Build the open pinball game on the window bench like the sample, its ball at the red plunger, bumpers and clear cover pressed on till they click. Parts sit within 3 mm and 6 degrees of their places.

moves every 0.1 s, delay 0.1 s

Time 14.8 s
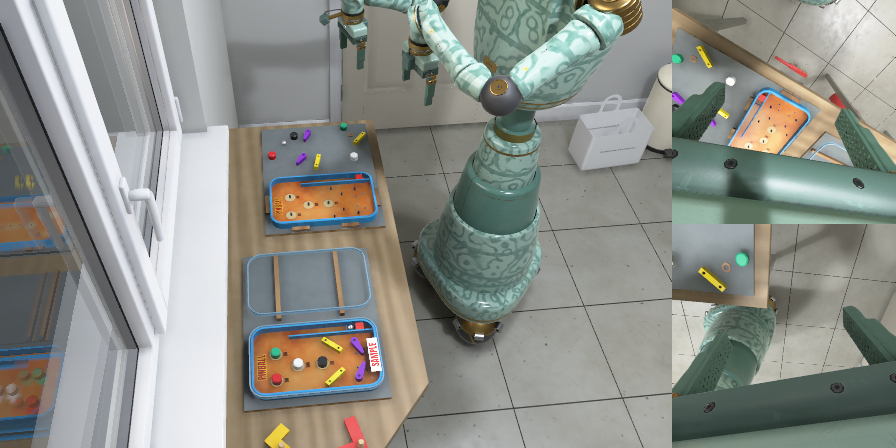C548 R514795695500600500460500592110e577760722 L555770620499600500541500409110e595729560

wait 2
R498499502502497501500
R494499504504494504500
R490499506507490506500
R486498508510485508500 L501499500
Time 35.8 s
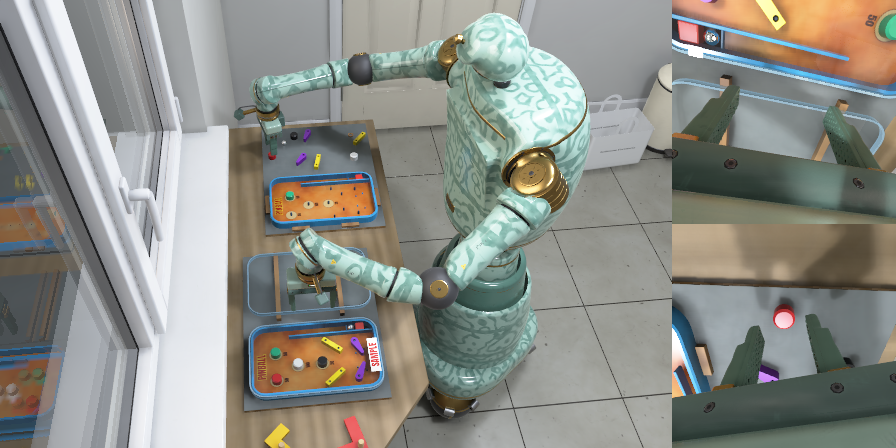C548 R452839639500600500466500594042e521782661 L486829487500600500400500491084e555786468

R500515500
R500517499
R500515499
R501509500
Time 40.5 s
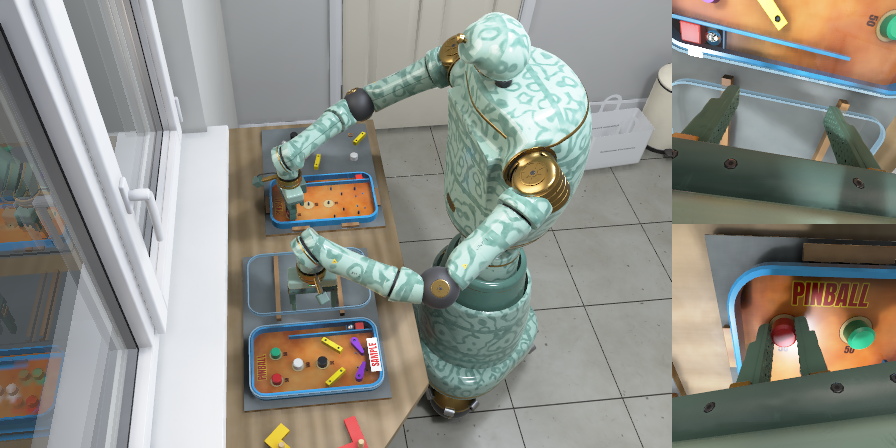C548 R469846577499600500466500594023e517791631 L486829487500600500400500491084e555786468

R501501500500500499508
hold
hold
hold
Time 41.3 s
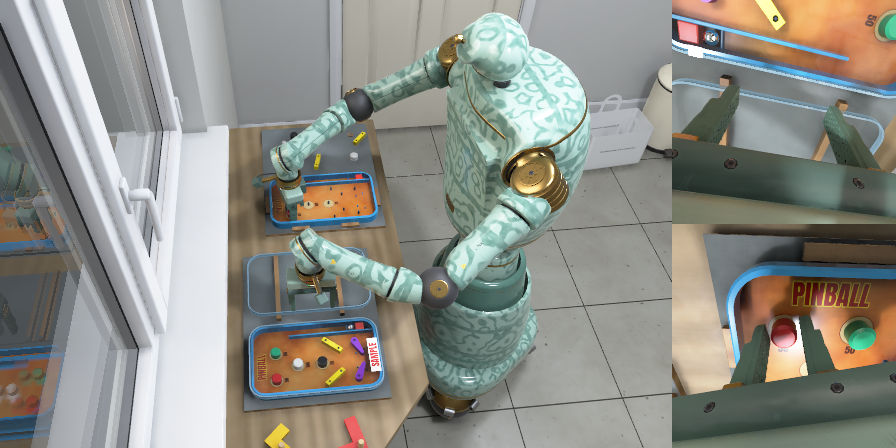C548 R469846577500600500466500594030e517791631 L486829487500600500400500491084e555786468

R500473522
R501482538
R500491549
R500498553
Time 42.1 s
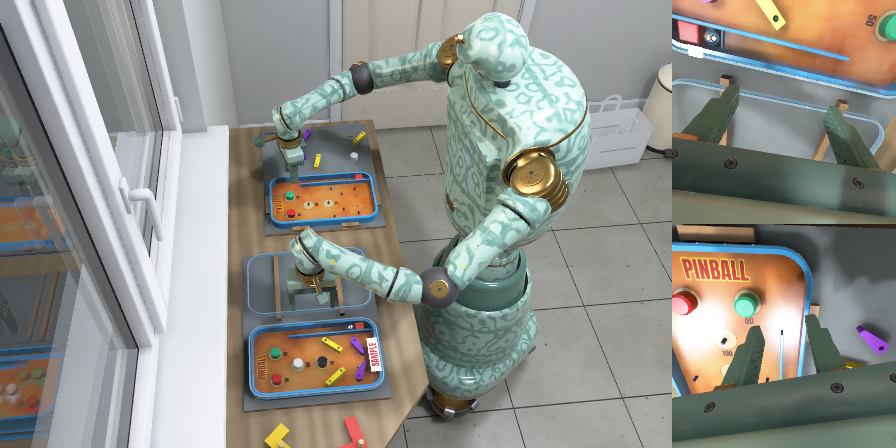C548 R469836608500600499466500594041e522786658 L486829487500600500400500491084e555786468

R500501553
R500500553
R500500554
R500501553
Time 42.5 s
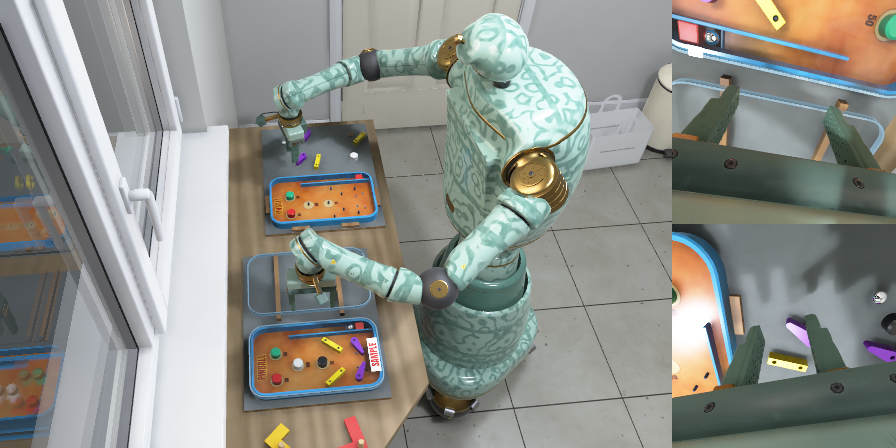C548 R469836631500600499466501594041e529784672 L486829487500600500400500491084e555786468

R500502552
R500504549
R500505541
R500506530
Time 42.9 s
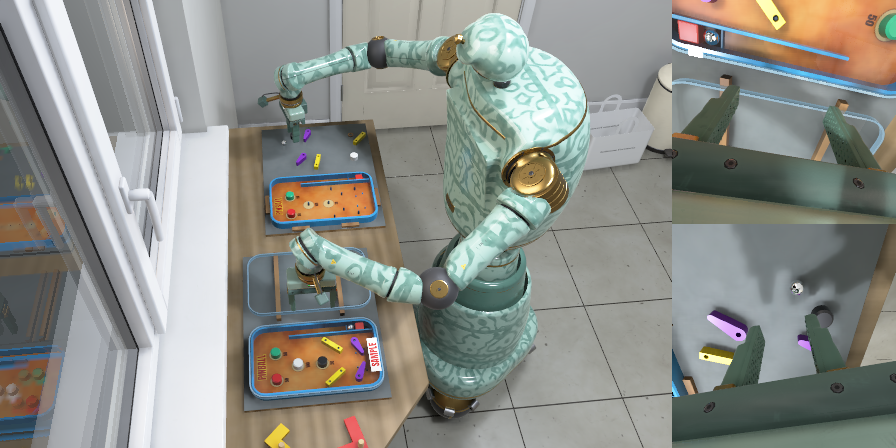C548 R468837654500600499466501594041e536780681 L486829487500600500400500491084e555786468

R500504516
hold
hold
hold
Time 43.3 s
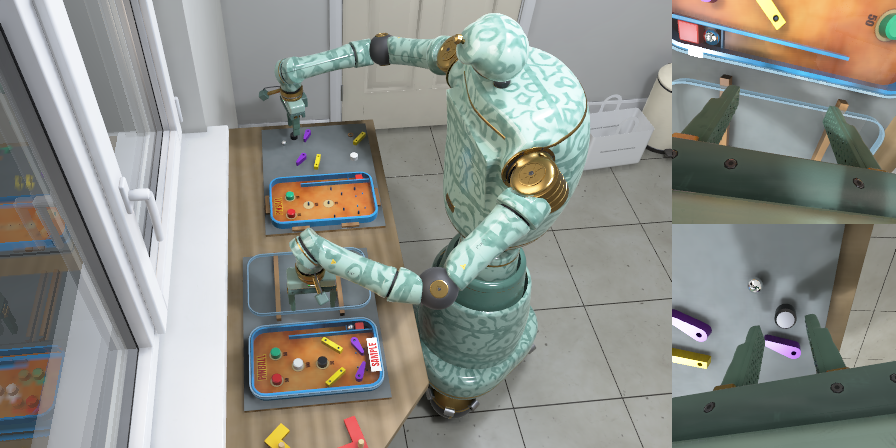C548 R468839662500600499466501594041e538780683 L486829487500600500400500491084e555786468

hold
R500508501
R500515501
R500518501
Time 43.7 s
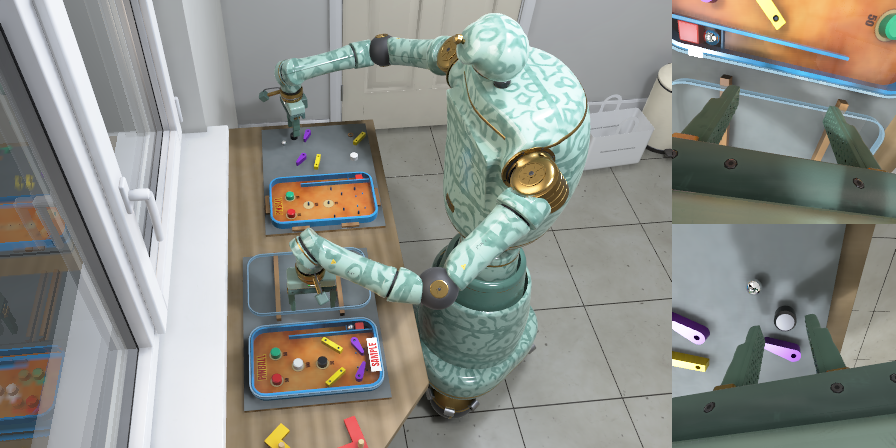C548 R468841662500600500466500594041e537780683 L486829487500600500400500491084e555786468

R500515501
R500509500
hold
R501500500
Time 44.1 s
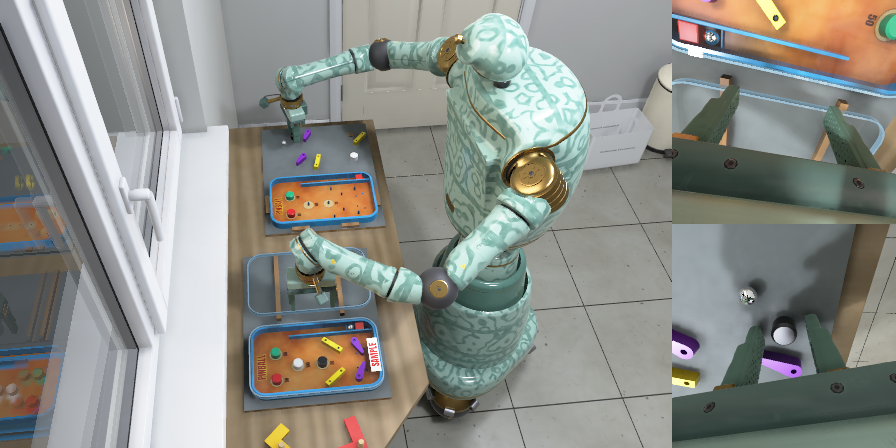C548 R468847662500600500466501594041e537783681 L486829487500600500400500491084e555786468

R501499500500500500460
R501499500500500500460
R500499500500500500473
hold
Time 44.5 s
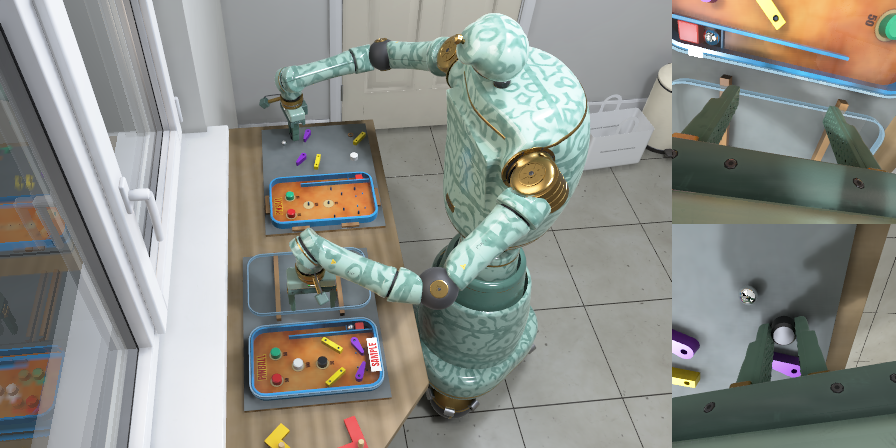C548 R468846662500600500466501594022e537783681 L486829487500600500400500491084e555786468

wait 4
R501499500
hold
hold
hold
R501486500
R502473497
R507470483
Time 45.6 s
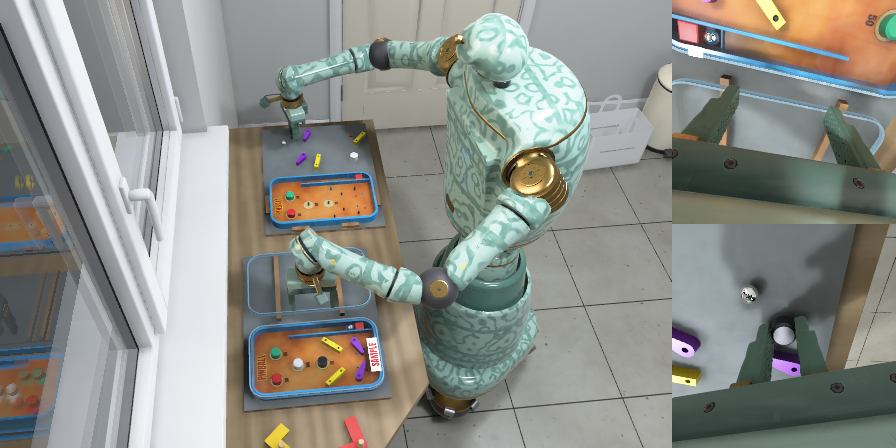C548 R468844662500600500466500594022e538782682 L485829487500600500400500491084e555786468

R512477469
R516487459
R518496454
R519500451e495510490
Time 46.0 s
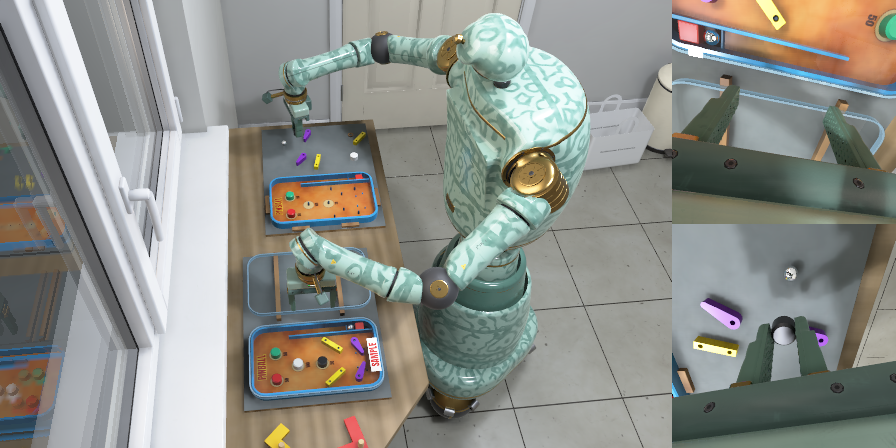C548 R472835651500600500466500594022e537779683 L486829487500600500400500491084e555786468

R519500451
R519500452
R518500452
R518500452
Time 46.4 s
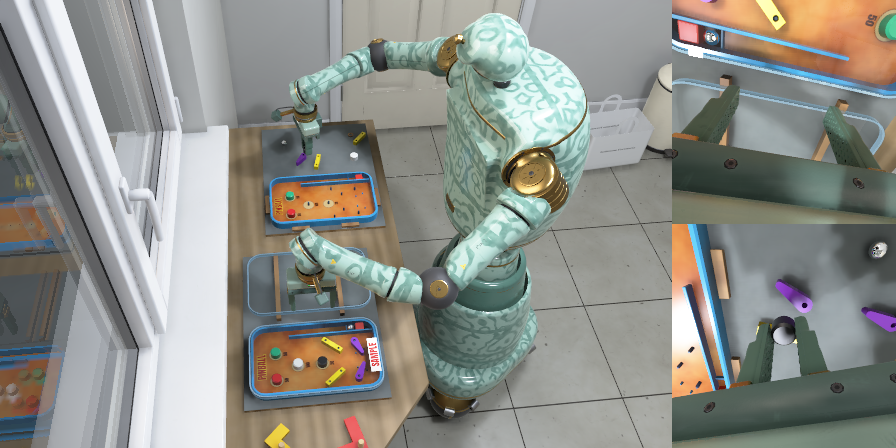C548 R481835627500600500466500594022e533783676 L486829487500600500400500491084e555786468

R519500452
R519500452
R518501453
R517503455e488511471
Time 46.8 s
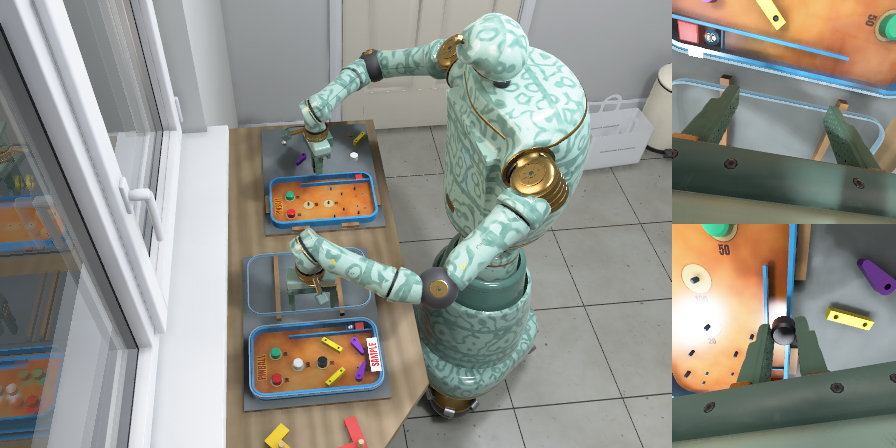C548 R488835609500600500466500594022e528786669 L486829487500600500400500491084e555786468

R516505458e491513470
R514508466
R510509475
R506506486
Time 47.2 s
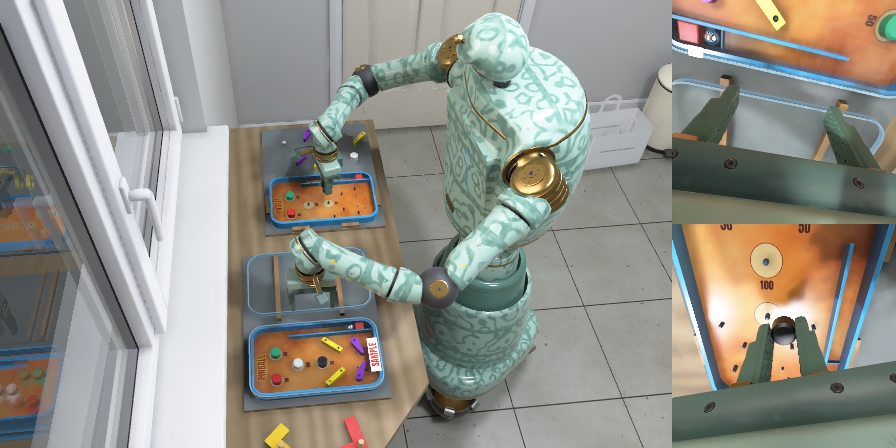C548 R494837592500600500466500594022e524791657 L486829487500600500400500491084e555786468

hold
hold
hold
hold
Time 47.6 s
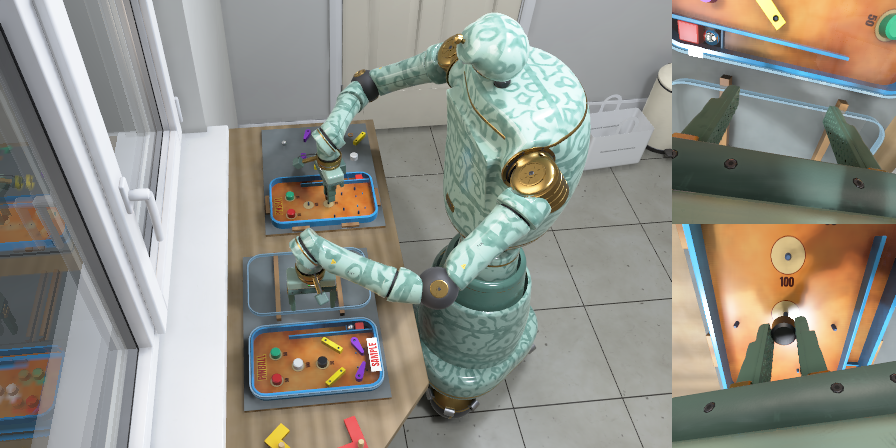C548 R496839588500600500466500594022e524792655 L486829487500600500400500491084e555786468

R499504500
R499508501
R500509501
R500508501
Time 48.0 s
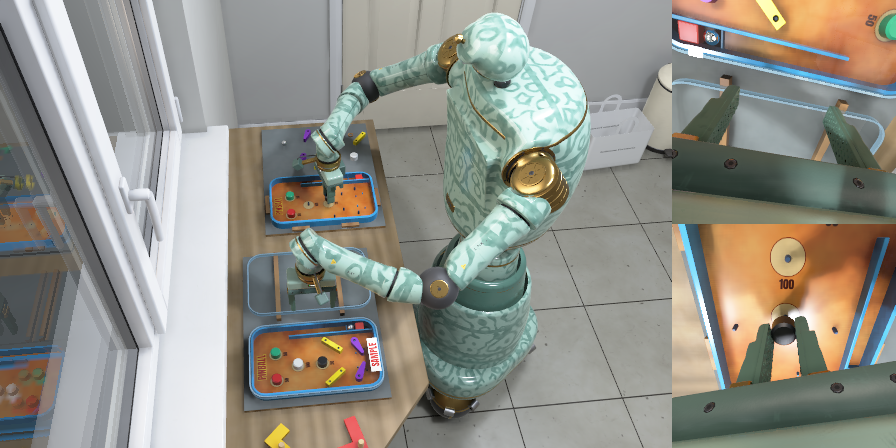C548 R496841588500600500466500594022e524793654 L486829487500600500400500491084e555786468

R500509500
R500509500
R501509500
R501509500
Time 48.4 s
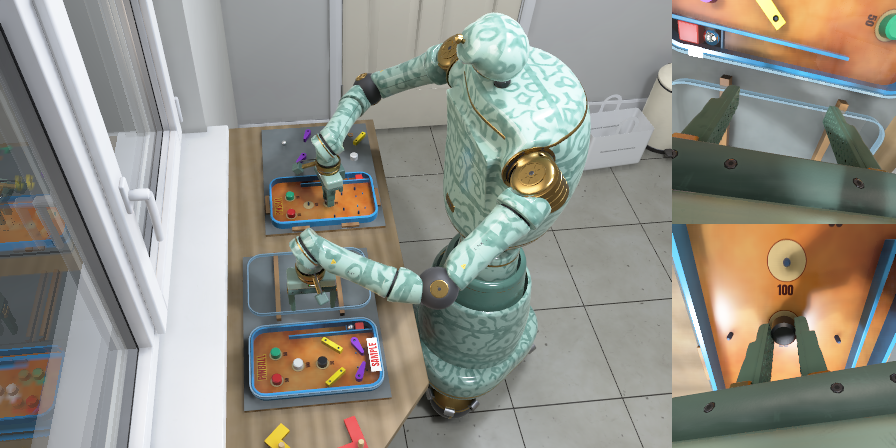C548 R495845588500600500466500594022e526795654 L486829487500600500400500491084e555786468

R501511500
R501514500
hold
hold
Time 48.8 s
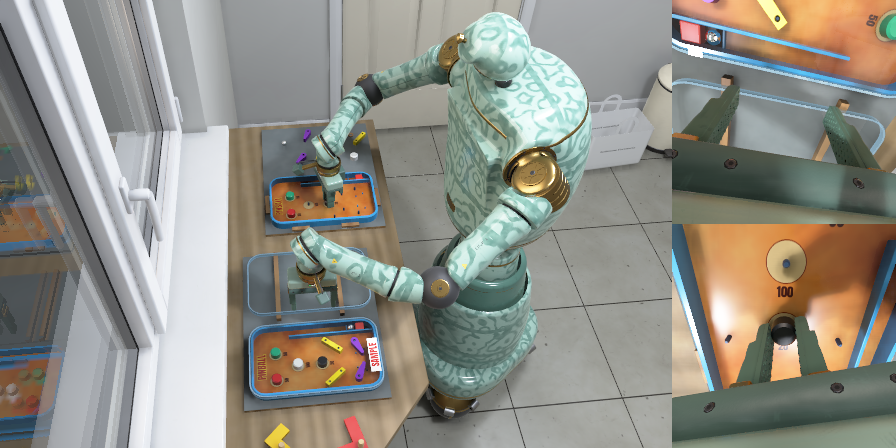C548 R495846588499600500466500594023e526795654 L486829487500600500400500491084e555786468

hold
hold
R502506500
R502501500500500499510
R502500500500500499509
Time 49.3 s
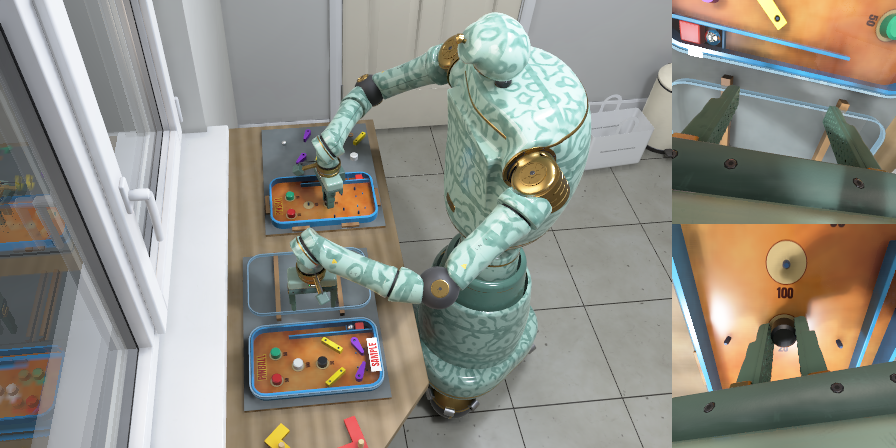C548 R495846588499600500466500594022e526796654 L486829487500600500400500491084e555786468

hold
hold
R500497500
R500484501500499500500
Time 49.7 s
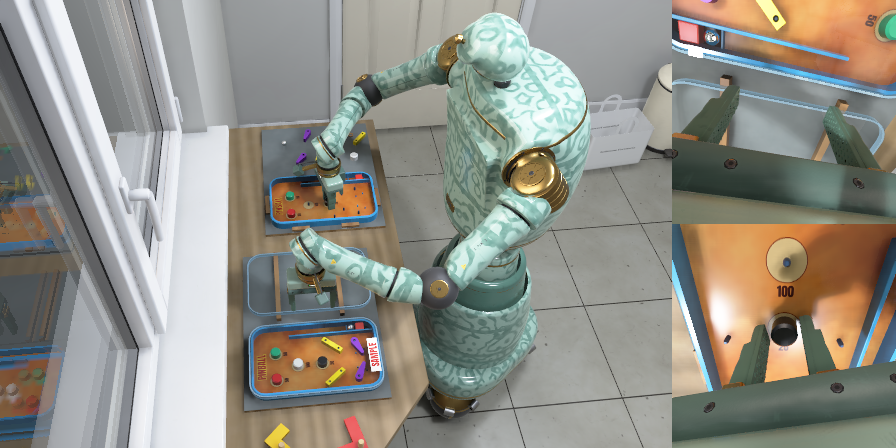C548 R496847588500600500466500594031e526795654 L486829487500600500400500491084e555786468

R502471505500498500511
R509473521500494500500e501486522
R516482537500489500500e513489537
R520492548500486500500e523490545
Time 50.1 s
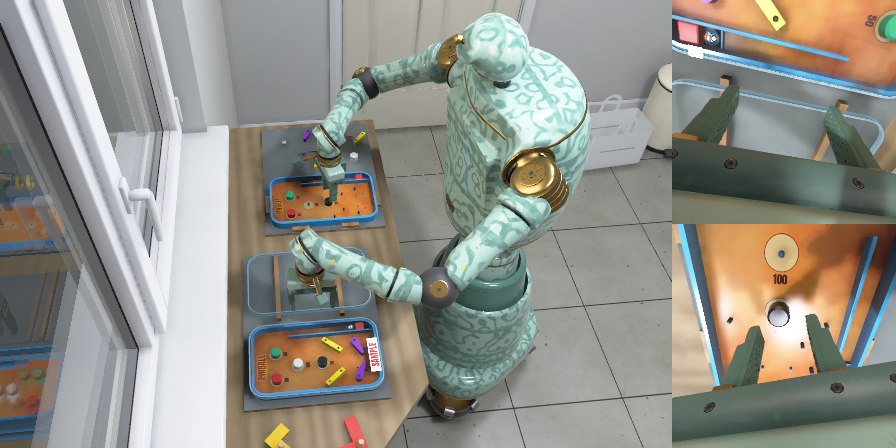C548 R497838592500600500462500592042e525791659 L486829487500600500400500491084e555786468

R521498551500484499500e529489547
R522501552500483499500e533487546
R522502552500483500500
R521503551501483500500
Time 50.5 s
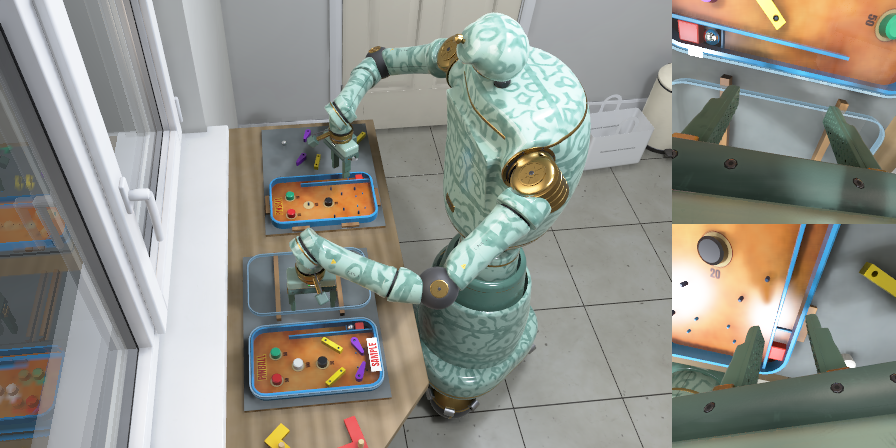C548 R505836613500600499442501582042e537786678 L486829487500600500400500491084e555786468

R520504548501485500500
R517506540500489500500
R513506530500492500500
R507504516
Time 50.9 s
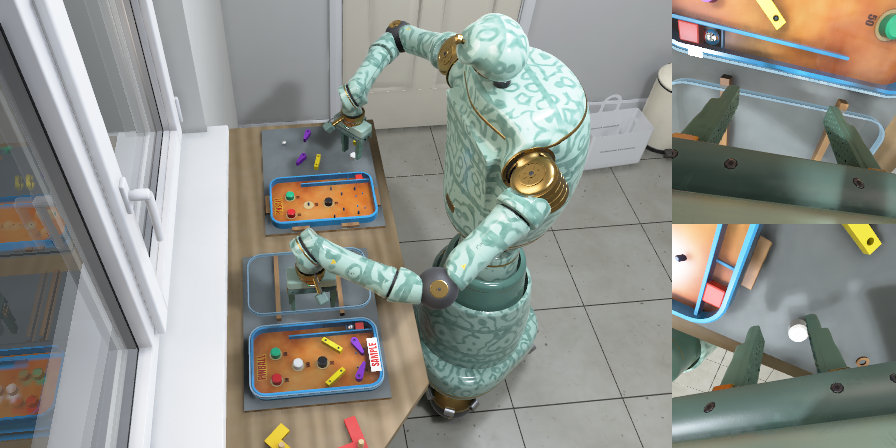C548 R514837633499600500426500567042e551774694 L486829487500600500400500491084e555786468

hold
R501500501
hold
hold
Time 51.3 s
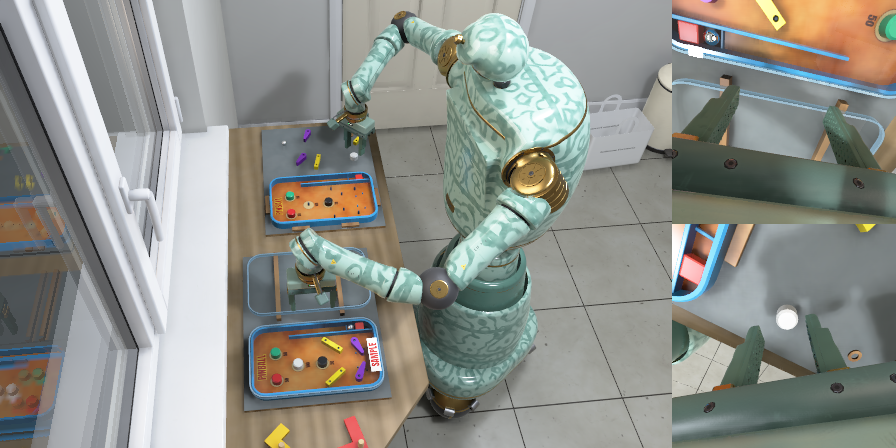C548 R515838637500600500424500565042e554770697 L486829487500600500400500491084e555786468

R500508501
R499516501
R499518501
R500515500
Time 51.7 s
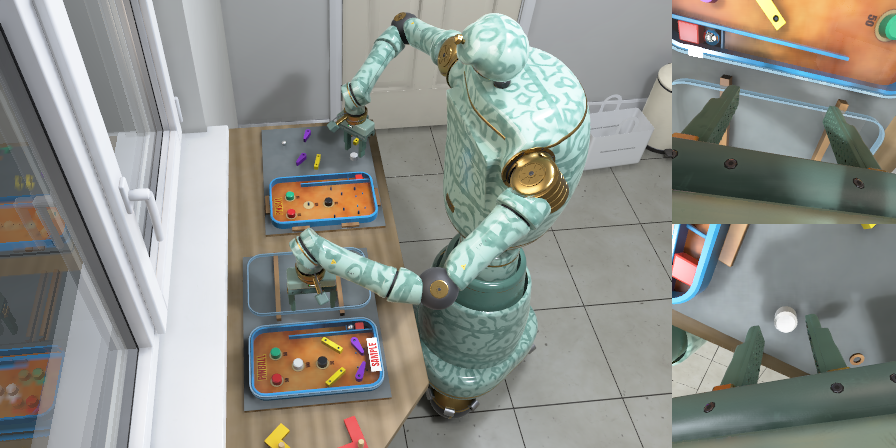C548 R515842637500600500424500565042e554771697 L486829487500600500400500491084e555786468

R501509500
hold
hold
R500499500500499500460
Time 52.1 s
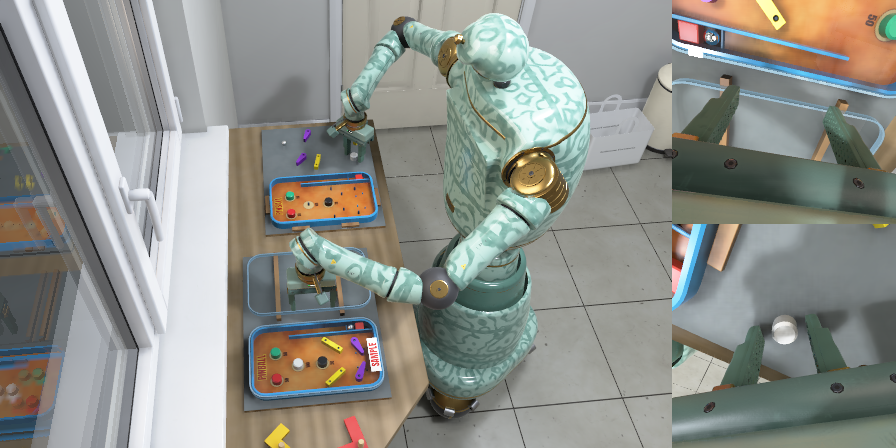C548 R515846638500600500424500565042e554774696 L486829487500600500400500491084e555786468

R500499500500500500460
R500500500500500500469
hold
hold
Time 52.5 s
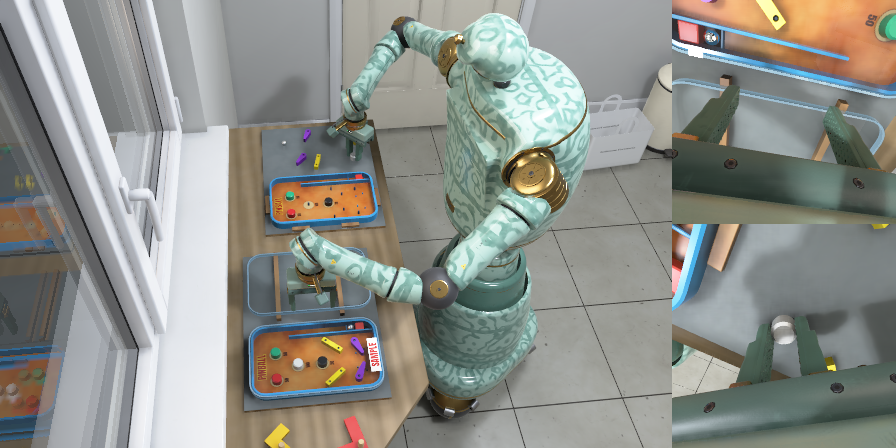C548 R515846638500600500423500564023e554774696 L486829487500600500400500491084e555786468

hold
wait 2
R500485500
R498471497
R489471484
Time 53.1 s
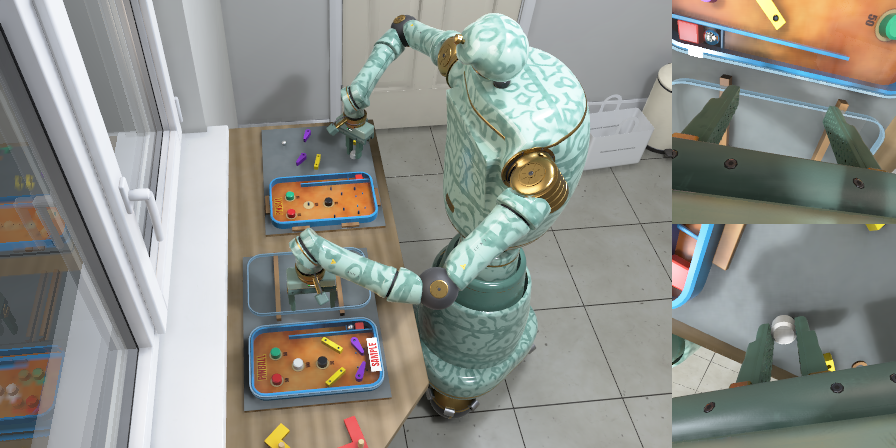C548 R515842637500600500423500564023e554773696 L486829487500600500400500491084e555787468

R480479469
R473489460
R470497457
R470500455
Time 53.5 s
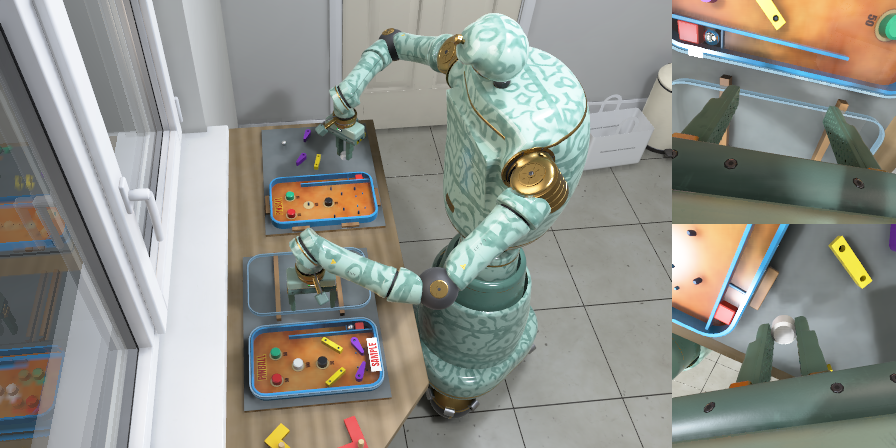C548 R506835624500600500423500564023e545779688 L485829487500600500400500491084e555786468

R471500455
R471500455
R470501456
R471503457e478511453
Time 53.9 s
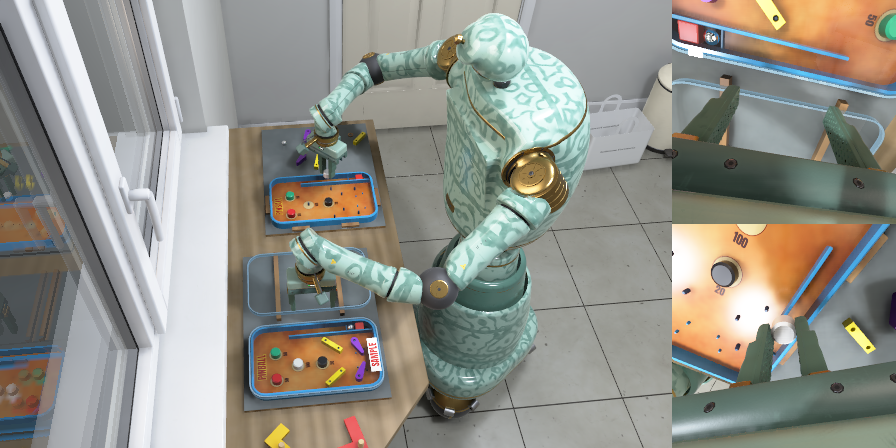C548 R493835605501600500423501564023e530788670 L486829487500600500400500491084e555786468

R473506460
R478509467
R484511476
R491507488
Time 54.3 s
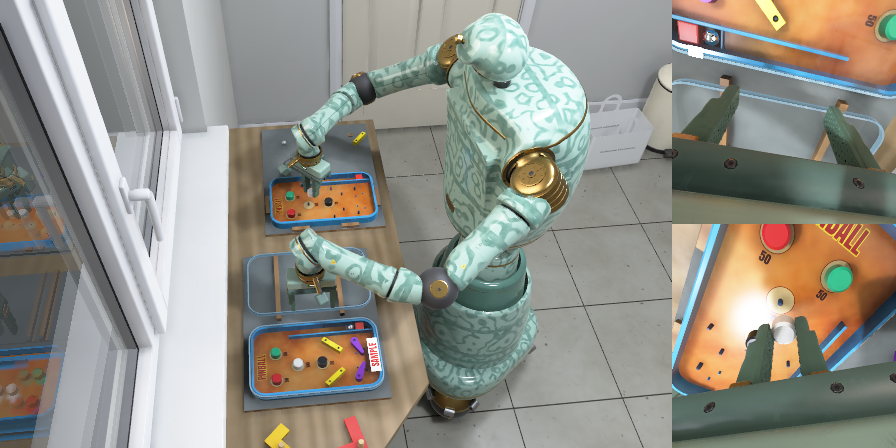C548 R482838589501600500423501564023e522791651 L486829487500600500400500491084e555786468

hold
R500500501
hold
R501501500
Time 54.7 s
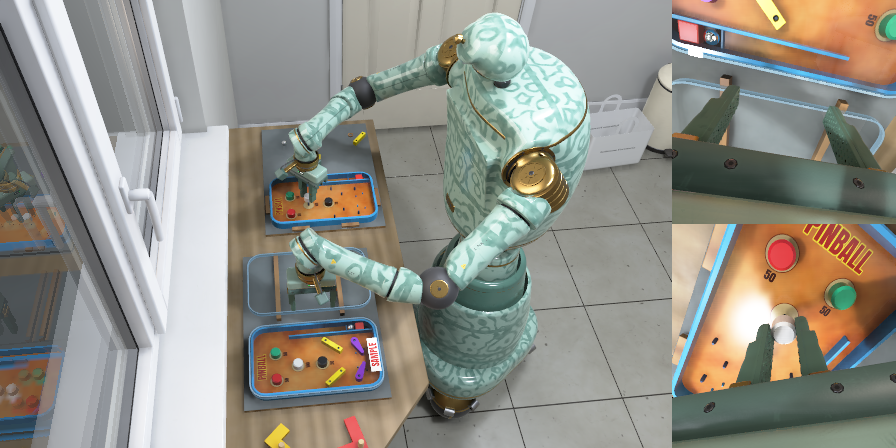C548 R481839587500600500423500564023e521792647 L486829487500600500400500491084e555786468

R501504500
R501507501
R501508501
R501509500
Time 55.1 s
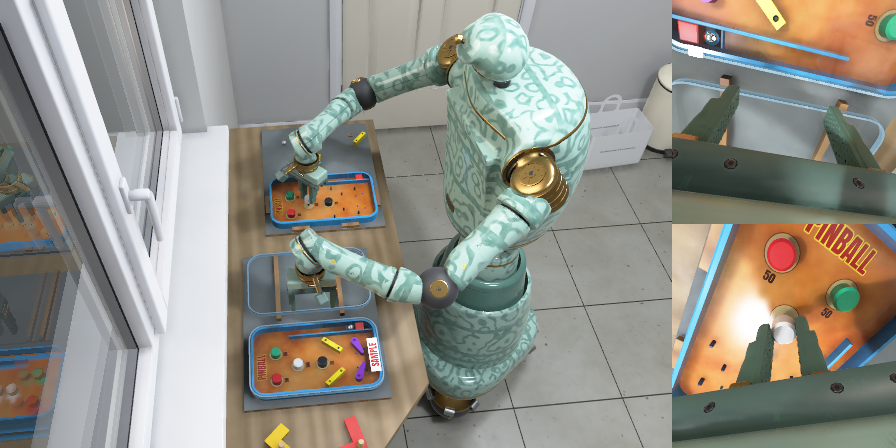C548 R481841587500600500423500564023e522793647 L486829487500600500400500491084e555786468

R501509500
R501509500
R500509500
R500509500
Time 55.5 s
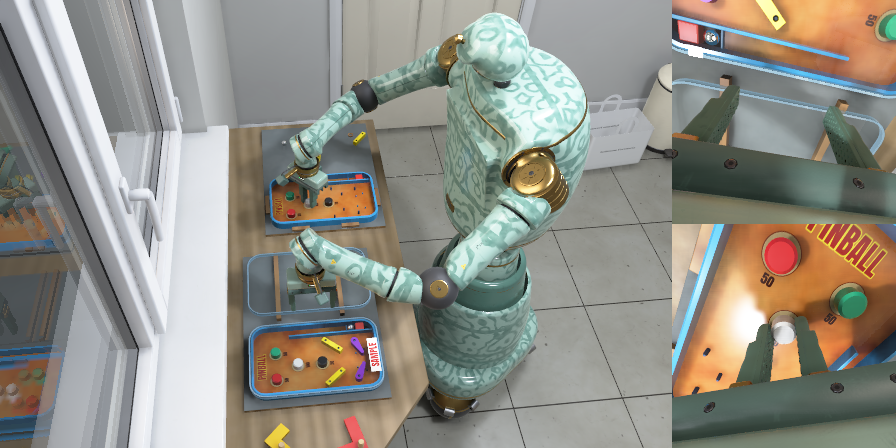C548 R481845587500600500424500564023e523795646 L486829487500600500400500491084e555786468

R501511500
R501514500
R501514500
hold
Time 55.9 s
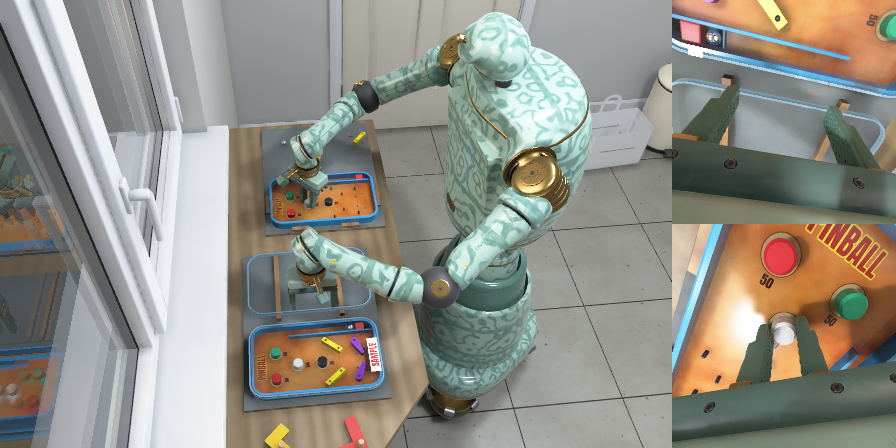C548 R481846587499600500424500565023e523795646 L486829487500600500400500491084e555786468

hold
hold
R501506500
R501501500500500499510
R501500500500500500508
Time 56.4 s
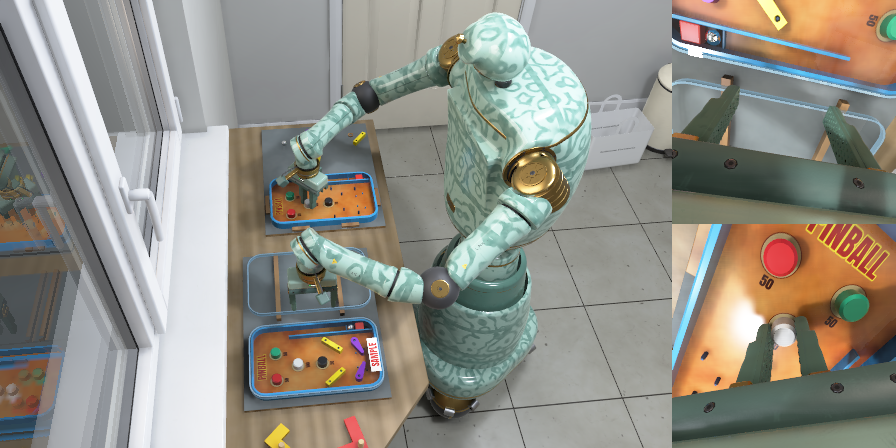C548 R481846587500600500424500564023e523795646 L486829487500600500400500491084e555786468

hold
R502499500500500500500
R501497500
R500486501
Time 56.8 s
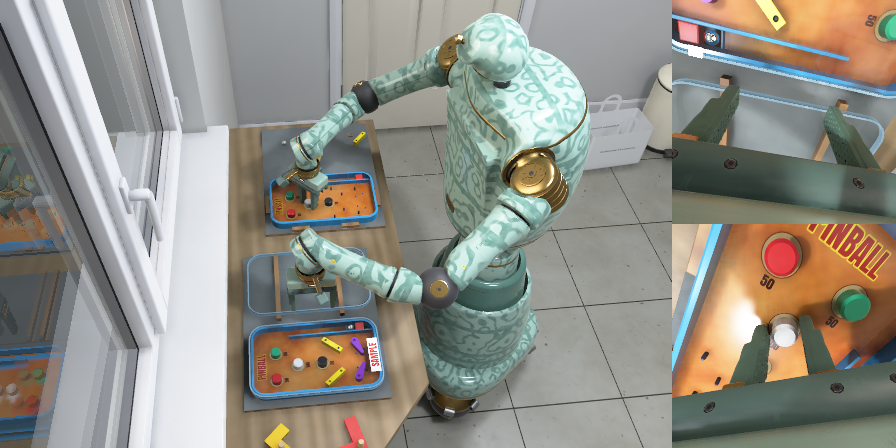C548 R481846587500600500424500564031e523795646 L486829487500600500400500491084e555786468

R501474504500499500500
R503474519500493500500
R505481535500488500500e507492530
R506490544500484500500e514496536
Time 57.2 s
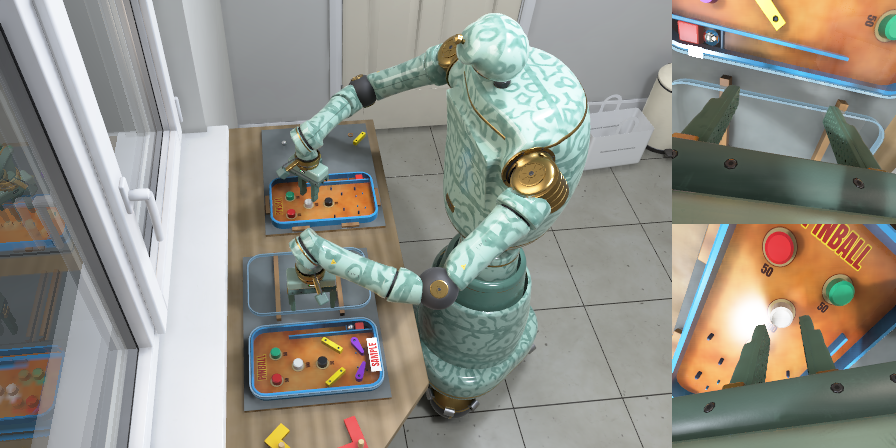C548 R482838590500600500421500561031e522791650 L486829487500600500400500491084e555786468

R507498547500483500500e518498537
R507501547501483499500e520497536
R507502546501483499500
R506503545500483500500
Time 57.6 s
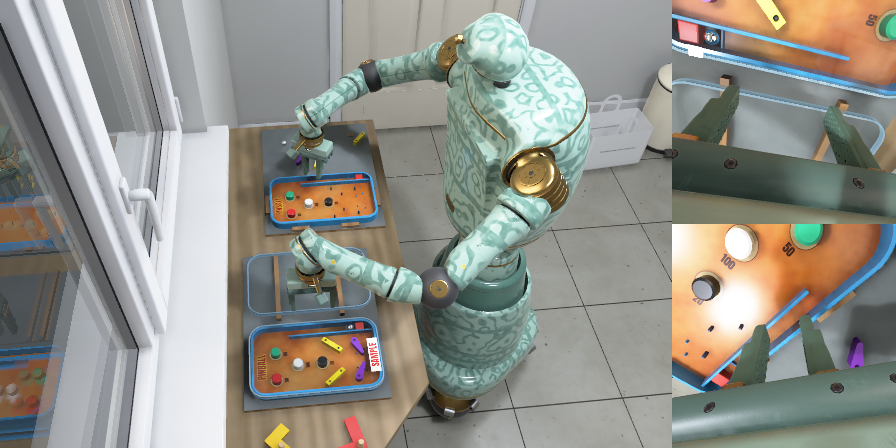C548 R484836610500600500409500540031e529790666 L486829487500600500400500491084e555786468

R506506543500484500500
R505507536500488500500
R504508528500492500500
R503505516501496500500
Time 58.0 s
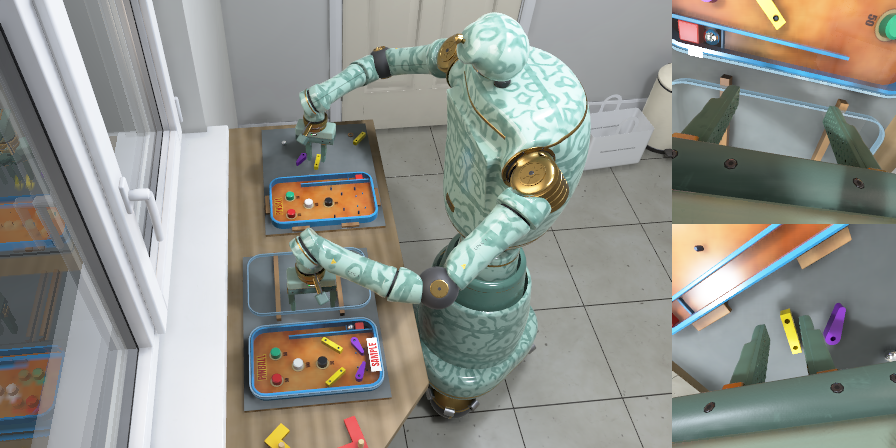C548 R487838627500600499402500519031e538787678 L486829487500600500400500491084e555786468

hold
hold
R500500499500500500500
hold
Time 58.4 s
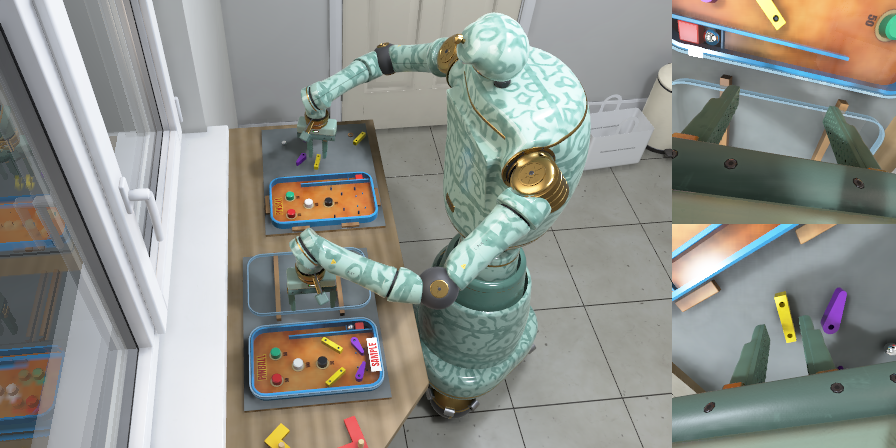C548 R487839632500600500401500515031e540787681 L486829487500600500400500491084e555786468

R500501500
R500507501
R500514501
R500517500
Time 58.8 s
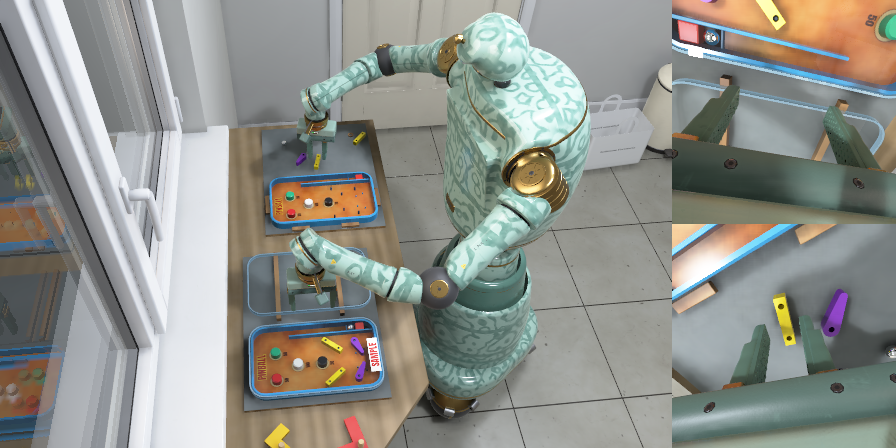C548 R487842632500600500401500515031e540787680 L486829487500600500400500491084e555786468

R500515500
R500509500
hold
hold
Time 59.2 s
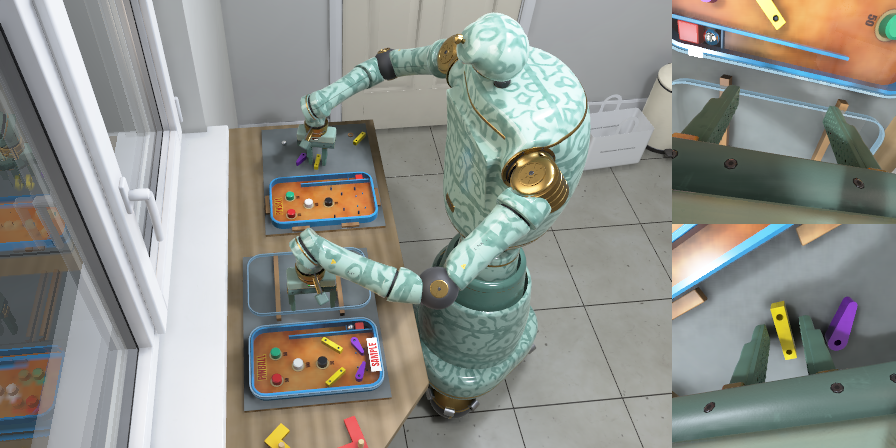C548 R487847632500600500401500515031e541790679 L486829487500600500400500491084e555786468

R501499500500500500469
hold
hold
hold
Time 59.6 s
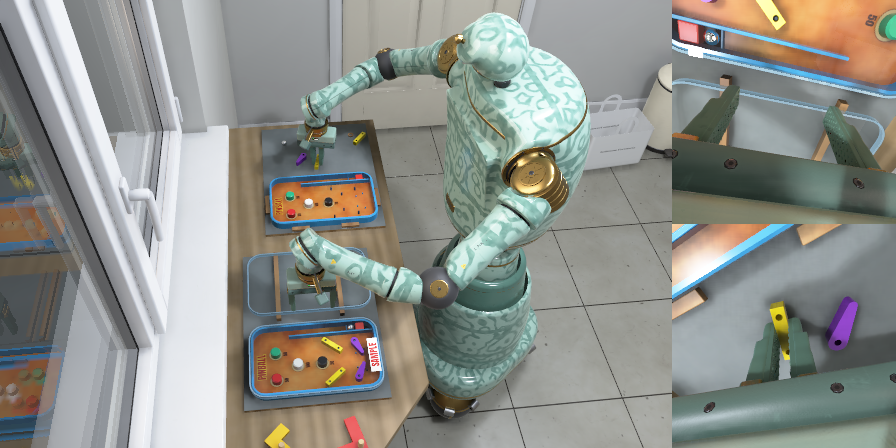C548 R487847632500600500401500515011e541790679 L486829487500600500400500491084e555786468

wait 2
R500485500
R502471497500498500500e496491504
R507470486500487500500
R512478475500475500500
